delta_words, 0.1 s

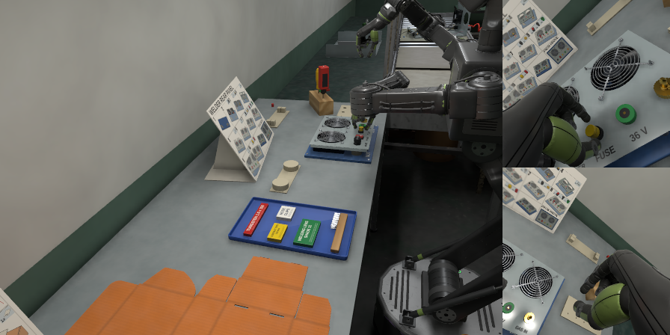R 428 358 1565, 0 100 2, -93 0 36, 4, tips 16 33 124, 16 60 126, 6 43 74, -10 40 66, -21 39 59. L 396 610 1440, -8 100 2, 93 8 -36, 16, tips 15 -25 125, 15 -68 126, 7 -43 70, -10 -42 61, -22 -41 56. Base. Camera 690, -3 47 88, 100 7 0

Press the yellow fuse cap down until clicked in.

R right 0 tipaway 0 open 1t500500500i500501500m500500500r500500499l500500500 L close 2t499499500i500500500m500501502r500500502l500500502 B500500500
